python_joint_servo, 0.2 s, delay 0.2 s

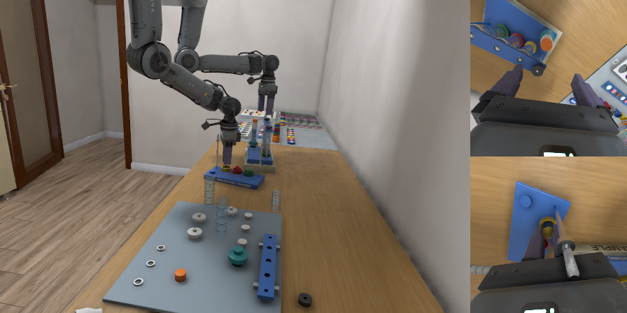R joints -8 -8 -57 68 31 -68 9, 196 88 62, 0 0 -100, -31 95 0, 21. L joints -14 -6 25 112 3 -97 -4, 310 386 222, 0 0 -100, -42 91 0, 94. Torso joints 710. Base. Camera 375 -958 428, -13 94 -31, 99 16 6
right.servo_j([-0.142, -0.143, -0.992, 1.189, 0.545, -1.179, 0.160])
right.gripper.move(0.021)
left.servo_j([-0.244, -0.106, 0.438, 1.957, 0.056, -1.692, -0.069])
left.gripper.move(0.094)
torso.move(0.710)
base.move(0.000, 0.000, 0.000)

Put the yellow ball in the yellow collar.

right.servo_j([-0.126, -0.145, -0.984, 1.141, 0.476, -1.151, 0.223])
right.gripper.move(0.017)
left.servo_j([-0.244, -0.106, 0.439, 1.959, 0.056, -1.694, -0.069])
